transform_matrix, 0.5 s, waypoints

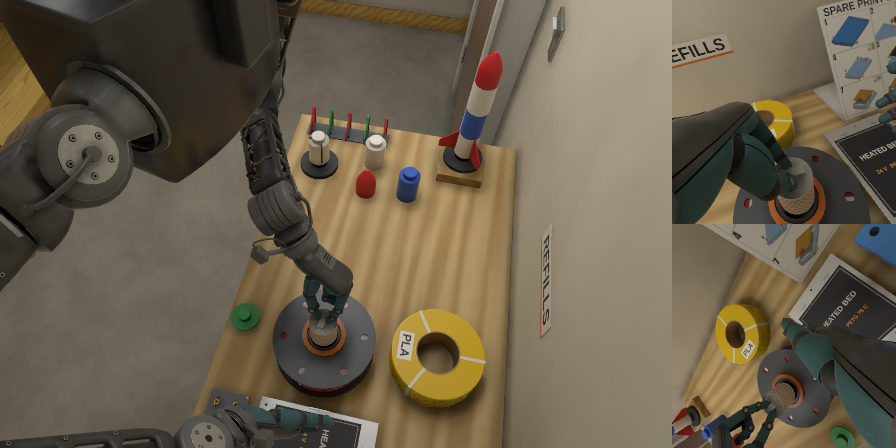R 292 -245 232, -8 98 -20, 46 -14 -88, 30, tips 55 104 75, 26 143 97, 4 154 102, -18 145 97. L 267 -120 157, 7 -38 -92, -98 -18 0, 1, tips 15 -35 125, 16 -56 126, 7 -45 63, -10 -43 56. Base. Camera 441 -443 1026, -23 49 -84, 90 43 0
right matrix: 0.887 0.455 -0.082 0.292 0.163 -0.143 0.976 -0.245 0.433 -0.879 -0.201 0.232; gripper: 0.030; thumb: 0.055 0.104 0.075; index: 0.026 0.143 0.097; middle: 0.004 0.154 0.102; ring: -0.018 0.145 0.097
left matrix: 0.171 -0.983 0.068 0.267 -0.905 -0.184 -0.384 -0.120 0.389 0.004 -0.921 0.157; gripper: 0.001; thumb: 0.015 -0.035 0.125; index: 0.016 -0.056 0.126; middle: 0.007 -0.045 0.063; ring: -0.010 -0.043 0.056
base: 0.000 0.000 0.000

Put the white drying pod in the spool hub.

right gripper: 0.029; index: 0.026 0.142 0.097; middle: 0.004 0.153 0.102; ring: -0.017 0.145 0.098
left matrix: 0.171 -0.983 0.068 0.265 -0.905 -0.184 -0.383 -0.118 0.389 0.004 -0.921 0.131; gripper: 0.000; thumb: 0.017 -0.049 0.120; index: 0.018 -0.042 0.120
